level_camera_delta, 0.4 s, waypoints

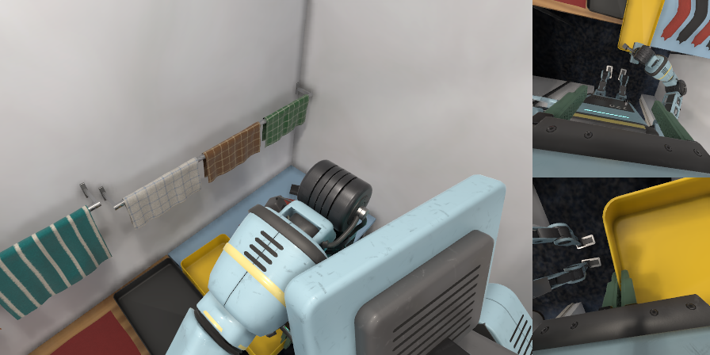R 83 1066 374, -14 98 -14, -68 0 73, 3. L 92 513 284, 0 100 0, 73 0 69, 110. Base. Camera 1099, 2 70 72, 100 -2 0

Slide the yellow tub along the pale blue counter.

R497500511500497499499 L500500500
